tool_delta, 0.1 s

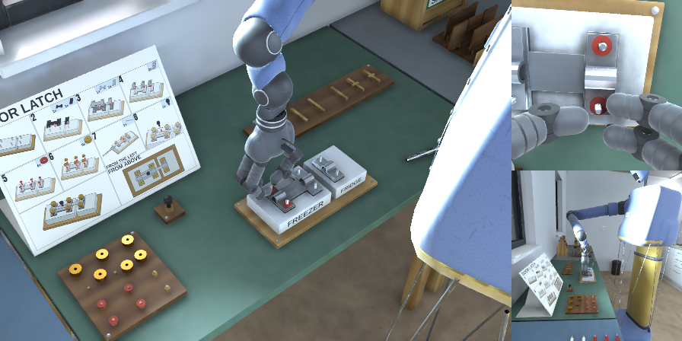R 36 1049 1004, -1 100 -1, -78 -1 -63, 13, tips 0 -18 158, 15 17 160, -15 17 160. Base. Camera 1111, 1 71 71, 100 -1 0

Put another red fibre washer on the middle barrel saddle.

R500501487500500500505t500497500i500502500m500503500 B500500500
